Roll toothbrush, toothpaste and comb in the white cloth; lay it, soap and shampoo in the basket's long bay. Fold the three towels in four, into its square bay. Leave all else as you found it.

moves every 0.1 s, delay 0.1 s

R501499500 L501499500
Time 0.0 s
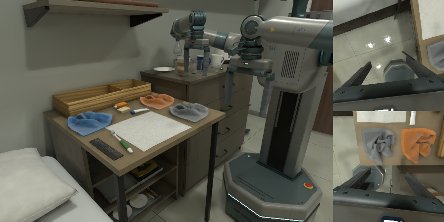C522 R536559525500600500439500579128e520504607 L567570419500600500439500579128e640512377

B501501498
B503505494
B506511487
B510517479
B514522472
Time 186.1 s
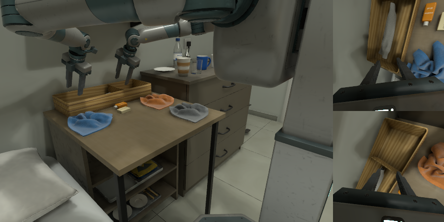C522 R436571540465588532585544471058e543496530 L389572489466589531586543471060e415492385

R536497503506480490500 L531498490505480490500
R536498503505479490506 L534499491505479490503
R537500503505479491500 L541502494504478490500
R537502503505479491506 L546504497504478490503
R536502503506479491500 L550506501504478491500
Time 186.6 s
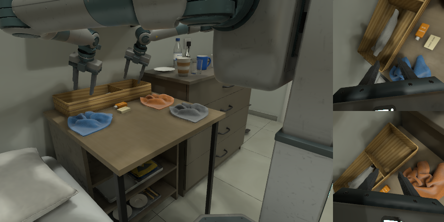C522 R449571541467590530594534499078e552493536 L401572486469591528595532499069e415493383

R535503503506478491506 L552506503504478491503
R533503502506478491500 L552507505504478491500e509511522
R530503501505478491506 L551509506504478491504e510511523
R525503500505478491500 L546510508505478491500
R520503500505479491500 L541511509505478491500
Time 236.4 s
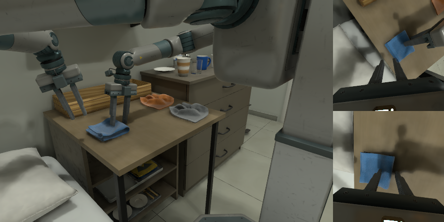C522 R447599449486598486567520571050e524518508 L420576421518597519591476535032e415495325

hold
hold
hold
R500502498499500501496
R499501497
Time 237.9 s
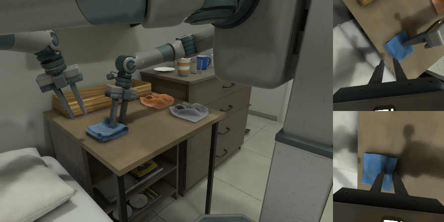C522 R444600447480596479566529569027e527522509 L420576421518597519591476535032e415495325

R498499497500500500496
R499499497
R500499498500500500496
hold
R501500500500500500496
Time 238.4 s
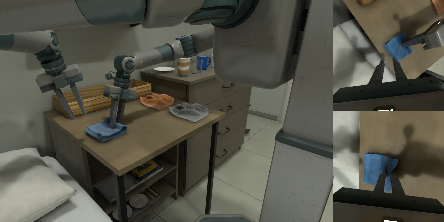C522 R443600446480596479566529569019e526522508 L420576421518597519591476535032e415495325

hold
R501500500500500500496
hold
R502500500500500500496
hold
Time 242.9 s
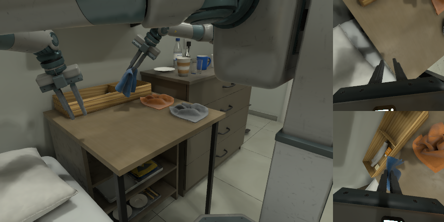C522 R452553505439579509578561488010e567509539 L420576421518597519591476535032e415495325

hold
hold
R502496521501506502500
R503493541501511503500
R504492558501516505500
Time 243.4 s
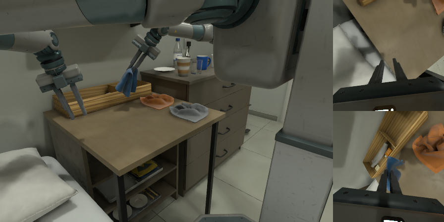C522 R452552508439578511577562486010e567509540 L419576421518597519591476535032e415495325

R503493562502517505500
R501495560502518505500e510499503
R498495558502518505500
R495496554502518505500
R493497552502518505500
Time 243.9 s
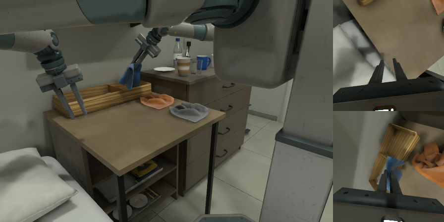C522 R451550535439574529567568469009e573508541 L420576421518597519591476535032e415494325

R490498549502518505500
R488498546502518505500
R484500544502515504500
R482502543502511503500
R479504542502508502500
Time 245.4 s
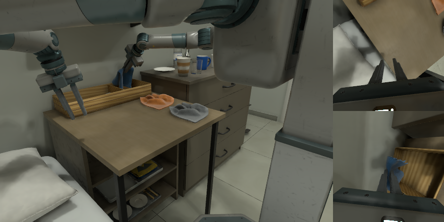C522 R430565576447568551549574454009e552514531 L420576421518597519591476535032e415494325

R487515513
R491509509
R496504505
hold
hold
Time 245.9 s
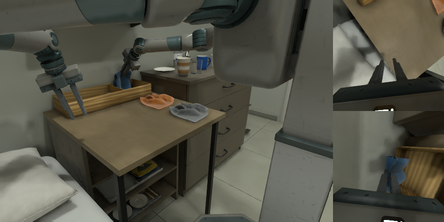C522 R426570580446567551549574454009e545516527 L419576421518597519591476535032e415494325

hold
hold
hold
hold
hold
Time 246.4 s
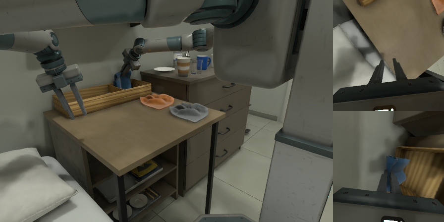C522 R426570580446567551549574454009e545516527 L420576421518597519591476535032e415494325

hold
R504506498
R506514496499500499500
R510518491498500498500
R514516488496500497500
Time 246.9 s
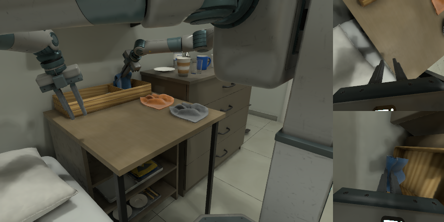C522 R427573579447568551549573453009e546517527 L420576421518597519591476535032e415494325

R517514484496500497500
R519513483495500496500
R518513483495500495500
R517513485494501495500
R515515486494501494500
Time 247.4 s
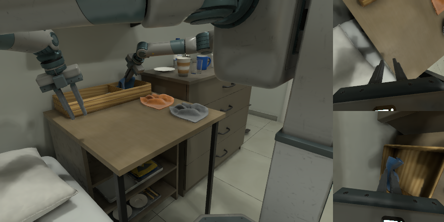C522 R434580573451574546554567449009e551520529 L420576421518597519591476535032e415494325

R514516487494500494500
R514516488494500494500
R513517489494500494500
R513517489493500493500
R512518490493500493500
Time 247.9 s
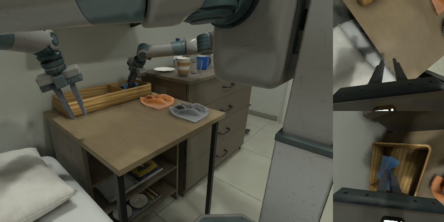C522 R438586568457581540558559444009e551521529 L420576421518597519591476535032e415494325

R512518490493500492500
R511519489493500493500
R511519490493500492500
R511519491493500493500
R508513494495500495500
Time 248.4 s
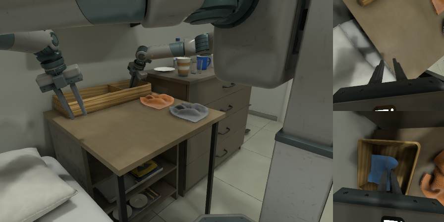C522 R442594564466588532564547439009e549522527 L420576421518597519591476535032e415494325

R505507496497500497500
R503501498
hold
hold
R504501498499500499495
R506502496498500498495
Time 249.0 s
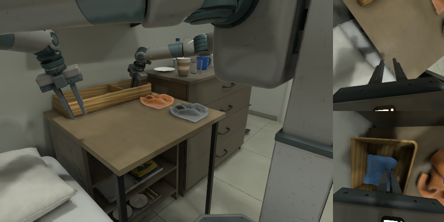C522 R443597563469591529566542438009e547522525 L420576421518597519591476535032e415494325

R506502496497500497495
R505501497497500497522
R500499501497500497500
R498496504498500498532
R497489504498500498500
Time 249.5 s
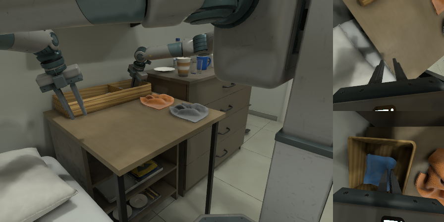C522 R444597563472592526567538436024e545521524 L420576421518597519591476535032e415494325

R498481503498500498500
R501473499
R505467496
R509464493
R511461491
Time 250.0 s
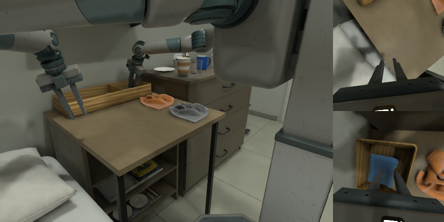C522 R444587562474593525568536436040e545516527 L420576421518597519591476535032e415494325

R513461489
R514462487500498501500
R516461486501497501500
R517463486501497501500
R513474489
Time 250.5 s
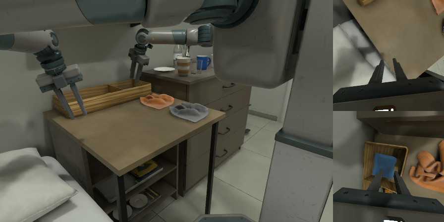C522 R449573558472593525569537438040e552511532 L420576421518597519591476535032e415494325

R508486494
hold
hold
R501499500
hold
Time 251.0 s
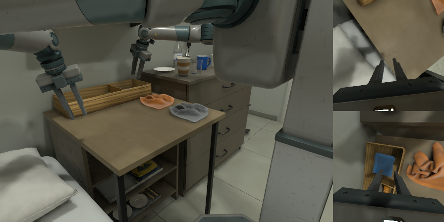C522 R451568556472593525569538438040e556509535 L419576421518597519591476535032e415494325

R507499496500498499497 L510499503500503502500
R517499489499495497500 L523500508500508504500
R527499483499491496500 L537501514500512506500
R533499479499490495500 L545501517500515507500e494502527
R536499478499489494497 L548501518500515507500e493500530
R536499477499489494500 L549501518501516507500
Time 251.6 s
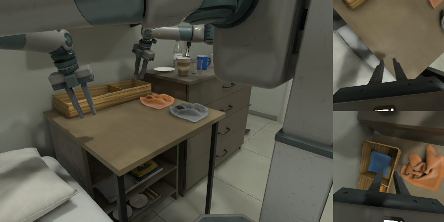C522 R458568551474594523575535444037e561508537 L429577424515598517595481524032e414495330

R538500477499489494500 L549502518500515507500
R539500477499489495500 L550501519500515506500
R542501477499488495500 L551501520499514505500
R544502477498488495500 L552501520499514505500
R546504478498488495500 L553502520499514505500
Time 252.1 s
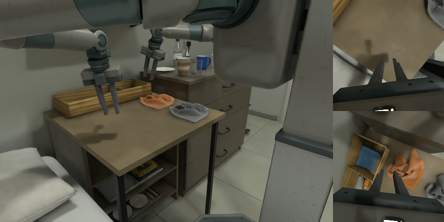C522 R473568542478596518585528456034e573508541 L449578432509599514600491503032e411497345

R548506478498488496500 L554502520499515505500e503507561
R549507478498488496500 L555502521499515504500e506506564
R550508479498488496500 L555502521499514504500e510505567
R551508479498488495500 L555502521499514504500
R551509479498488495500 L555503521499514504500
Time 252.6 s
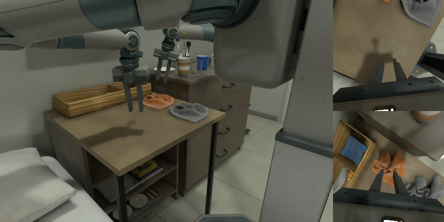C522 R493571533480597513593523472034e589509544 L471579441504599511598498482032e413499371

R551510479498487495497 L555503522499514504500
R551511479498487496500 L556504521499514504500
R550512479498488496500 L555504521499514504500
R549512479498488496500 L555505521499514504500
R548513479498488496500 L555507521499514504500
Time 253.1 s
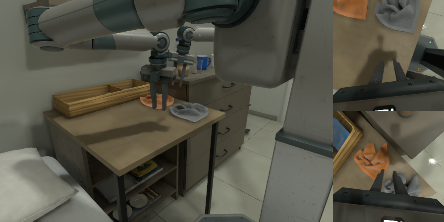C522 R514576525484598507598517489031e605509545 L493580450500600509593503463032e422503400

R549514479498488497500 L557509521499514504500e545508563
R550517479498489497500 L558512522499514504500e549510560
R550519480498489497500 L559514522499514503500e552509556
R546521481498489497500 L554516519498514503500e550512547
R538521484498488497500 L545517516499514503500e544511537
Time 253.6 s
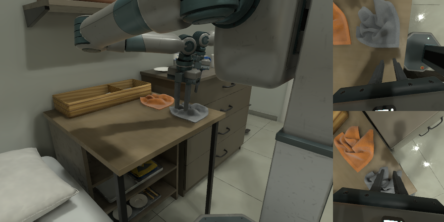C522 R534582517488599503599512505031e622509543 L517585460496600507583507445032e441507426

R529521487498490498500 L534518512499512502500e535511526
R521521490499492498500 L523519508500508501500
R515521493499494499500 L515519505500505500500
R510521495500495499500 L509519503500503500500
R506517496 L506515502500502500500
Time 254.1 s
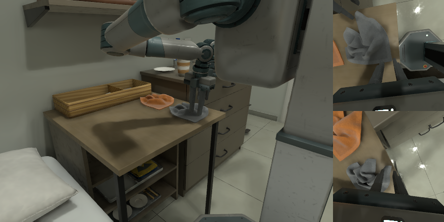C522 R547592512490600499598510519031e632511540 L532594466494600506573509433032e456512437

R503510498500498499500
L501503499501501500500
hold
hold
L500499499
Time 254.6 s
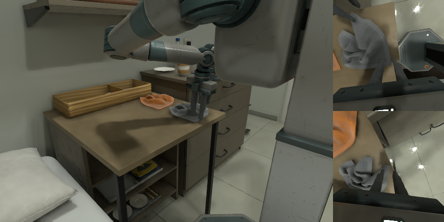C522 R548596512491600498597509521031e632512539 L533597466494600506572509431032e457514438

hold
hold
R499499498
L499499498
hold
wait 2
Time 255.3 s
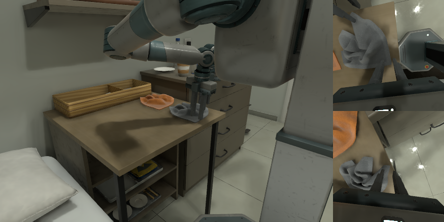C522 R548596512491600498597509521031e632512539 L532597466494600506572509431032e457514438

hold
R498505497 L498505498
R496511496 L497511498
R496514495 L496513498
R497512497 L497511499
R499509498 L499508499
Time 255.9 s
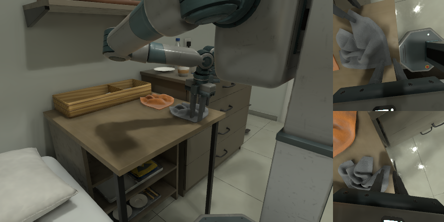C522 R547599511491600498597509521031e630514539 L532600466494600506572509431032e457516437

R500506499 L500506498
hold
hold
L500500499
hold
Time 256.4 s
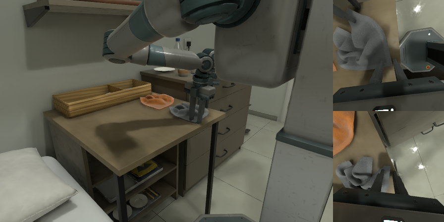C522 R546601511491600498597509521031e630515539 L531602466494600506572509431032e457517436

hold
R499501498500500500496 L499500500500500500496
R498501498 L498500501
R497500498500500500496 L498500502
R497500498500500499496 L497500502500500500496
R496500498500500499496 L497500502
R496500498500500499496 L497500501500500500496
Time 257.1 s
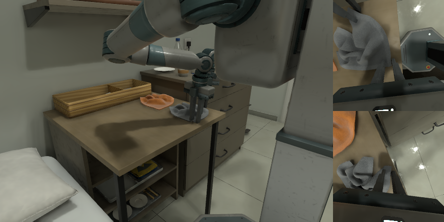C522 R545601510491600498597509521023e630515539 L531602466494600506572509431024e457517436

R497500498500500500496 L497500501
R497501499500500500496 L497500501500500500496
R497501499500500500496 L497500502
R497500499501500500496 L498500502500500500496
R497500498501500500496 L497500502
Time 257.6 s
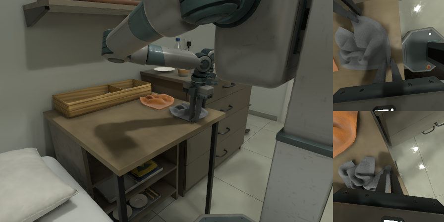C522 R544601510491600498597509521014e628516539 L530602467494600506572509431016e456516436

R497500498501500499497 L498500501500500500497
R498500499500500499500
R499500499500500499497 L499500500500500500497
hold
hold
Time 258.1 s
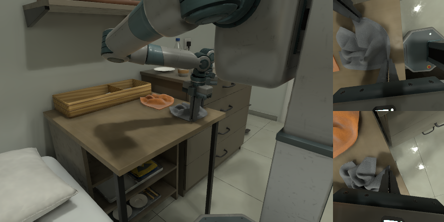C522 R543601510492600499597509522003e626516540 L529602468494600506572509431005e456516436

R499496499501506501500 L497495499
R499490499501511501500 L495490498501500501500
R498484498501515501500 L493484498
R498480497502516501500 L491481498502500501500
R497478496502516501500 L489479498502500501500
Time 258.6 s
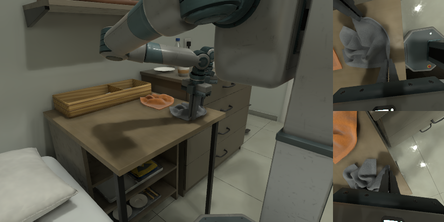C522 R543597510490600501599509508003e627516540 L527598468493599507572510431005e454513435

R497478496502516501500 L486478497
R495476496502516501500 L484477497501500502500
R495475496502516502500 L482475497501500502500
R491472495502516503500e489492505 L479473496502500503500
R488470495501516503500e486493505 L475470496502500503500
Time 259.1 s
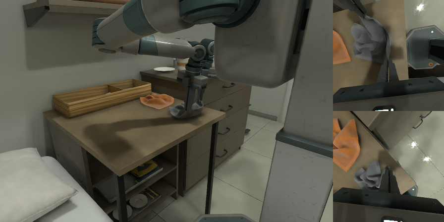C522 R541589509489599506599511487003e625515540 L521590467491599509572513431005e450508434

R483469494501516503500e479494506 L470468495502500503500
R480467493501516503500 L466466496502500502500
R476465492502516503500 L462465496502500502500
R474463493502516503500 L459463495502500503500e472464475
R472463492502515503500 L457461495503500503500
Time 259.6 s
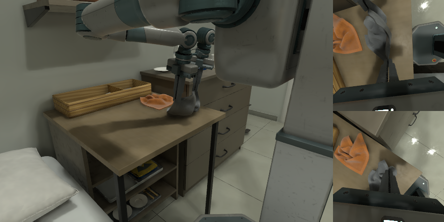C522 R532574506486598511592517463003e613512543 L506575466487598512571518432005e438494425

R473464492502514503500 L459463495
R480474493502510503500 L470473496
hold
R497495498 L495495498500500501500
hold
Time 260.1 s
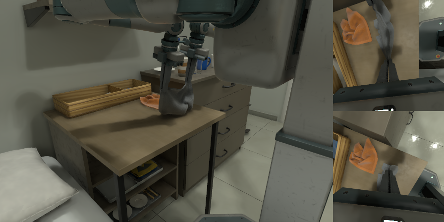C522 R525565504485598515585520452003e602511544 L495565465486598514571520432005e431485417

hold
hold
hold
hold
R499500498
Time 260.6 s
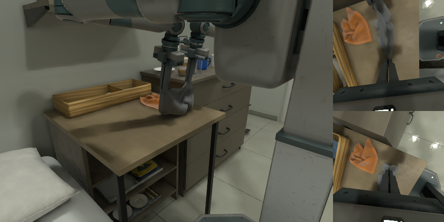C522 R525565504485598515585521452003e602511544 L495565465485598514571520432005e431485417

L500500498
hold
hold
hold
hold
R488485495501503502500 L485485496502500502500
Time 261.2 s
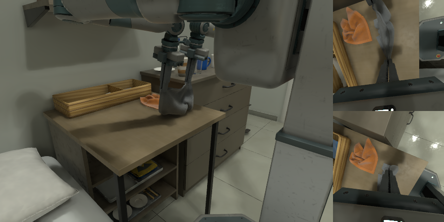C522 R525565504485598515585521452003e602511544 L495565465485598514571520432005e431485417

R475471492501505504500 L470471494503500503500
R464460489502507505500e454480502 L457460491505500504500
R461458488502508506500e452468501 L454459490504500504500
R462461489503508506500e455462501 L455461490505500505500
R464464489503508506500e460458501 L457464491504500505500
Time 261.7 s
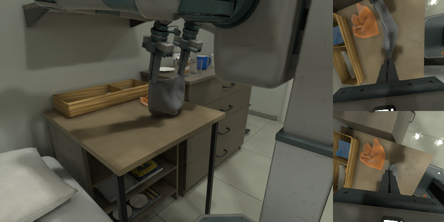C522 R512552501480596518579527445003e586502545 L480552462481596519570527434005e423474403

R465469490503508506500e461465498 L459468491504500505500
R466472490503507506500e461473494 L460473492504499505500
R466477491502506506500e465473492 L461477492504499505500
R466480491502505505500e469474493 L462481492504500504500
R466483492502504504500e469477492 L462483492503500504500
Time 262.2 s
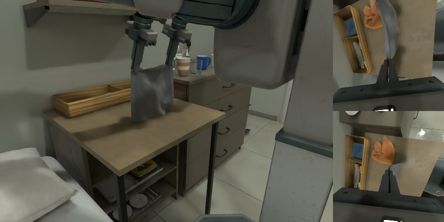C522 R499542497475594524572535439003e573491544 L465542459475594524568534435005e418468390

R467485491502503504500 L463485492
R468487492 L464487492502500503500
R468488492502501503500 L465488492502500502500
R469489493501501503500 L466489493503500503500
R470491493502501503500 L467490492
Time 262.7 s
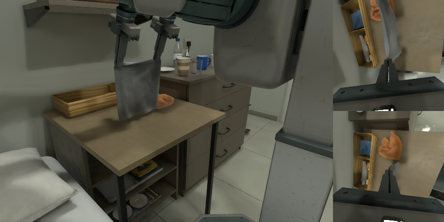C522 R483536494472592527568539438003e558483539 L448536456472592527567539437005e414466372

R471493494502501503500 L469493493502500503500
R473495494502501503500 L472495493
R481496496501501502500 L481497495501500502500
L490498497
hold
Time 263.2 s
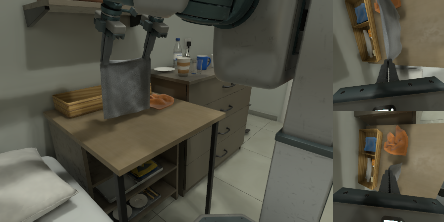C522 R474534492470591529566542438003e551483535 L437534454470591529566542437005e412467363

hold
hold
hold
hold
R503500501 L502499501
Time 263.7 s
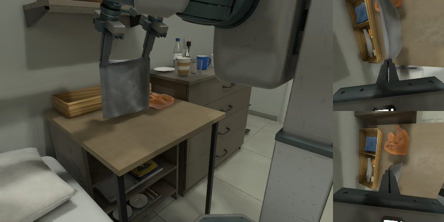C522 R473534492469591529566542438003e550483535 L437534454469591529566542437005e412467363

L503498501
hold
hold
hold
hold
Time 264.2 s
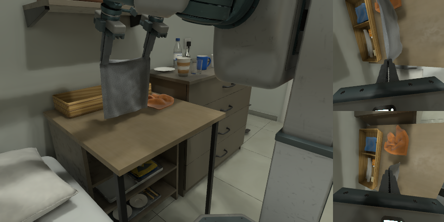C522 R474534492469591529566542438003e551483535 L437534454469591529566542437005e412467363

hold
hold
hold
hold
hold
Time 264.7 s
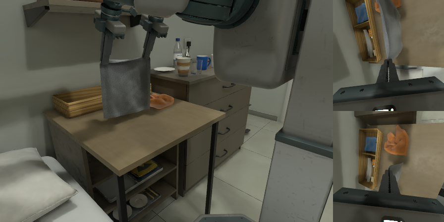C522 R474534492469591529566542438003e551483535 L437534454469591529566542437005e412467363

hold
hold
hold
hold
hold
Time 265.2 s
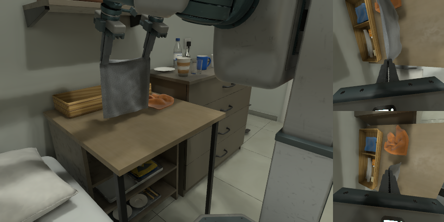C522 R474534492469591529566542438003e551483535 L437534454469591529566542437005e412467363

hold
hold
hold
hold
hold
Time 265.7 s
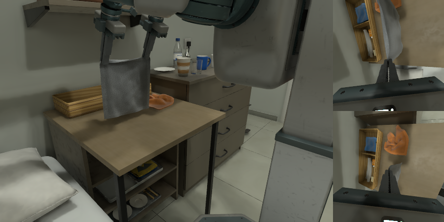C522 R474534492469591529566542438003e551483535 L437534454469591529566542437005e412467363

hold
hold
hold
hold
hold
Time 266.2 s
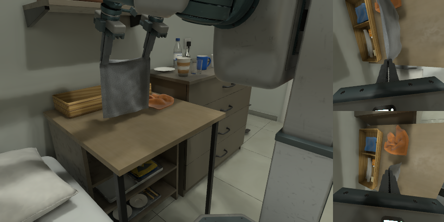C522 R474534492469591529566542438003e551483535 L437534454469591529566542437005e412467363

hold
hold
hold
hold
hold
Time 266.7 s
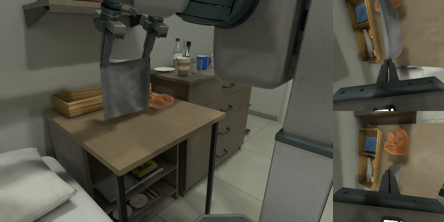C522 R474534492469591529566542438003e551483535 L437534454469591529566542437005e412467363

hold
hold
hold
hold
hold
